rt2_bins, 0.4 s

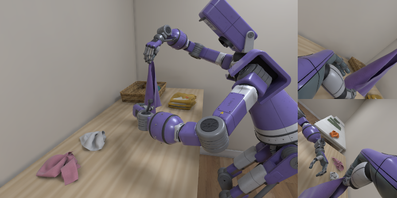R 562 -63 1193, 23 20 -95, 22 94 25, 0, tips 13 43 124, 18 52 126, 3 47 125, -12 47 122. L 542 95 975, -24 -96 -15, -97 24 0, 42, tips 15 -18 124, 21 -75 125, 4 -76 125, -13 -76 122. Base. Camera 264 1041 1333, 26 -92 -30, -96 -27 -3

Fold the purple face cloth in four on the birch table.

0 128 128 128 128 128 128 255 128 128 128 128 128 128 128 128 128 128 128 128 121 86 157 110 132 146 200 128 124 127 128 131 128 128 130 128 128 130 128 128 128 128
